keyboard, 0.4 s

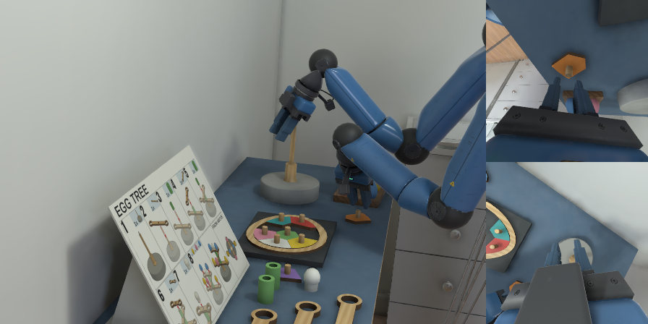R 120 482 1923, -46 88 8, -41 -30 86, 28. L 343 632 1825, 28 86 41, -82 -1 57, 28. Base. Camera 686, 1 28 96, 100 -5 0

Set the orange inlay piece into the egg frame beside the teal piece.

L> f6
